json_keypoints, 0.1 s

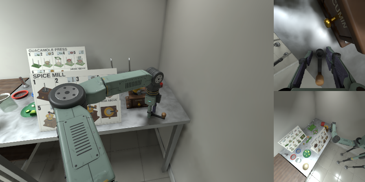R 722 -152 20, 0 -1 -100, 86 -51 0, 42. Base. Head -7 37. Camera 243 -11 542, 80 -10 -60, -12 -99 0
{"arm": {"points": [722.4, -151.3, 140.0, 695.8, -136.2, 19.9, 748.8, -167.7, 20.1]}, "base": [0.0, 0.0, 0.000], "head": [-0.122, 0.638]}

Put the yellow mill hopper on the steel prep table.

{"arm": {"points": [722.4, -151.2, 145.0, 695.8, -136.2, 24.9, 748.8, -167.7, 25.1]}}
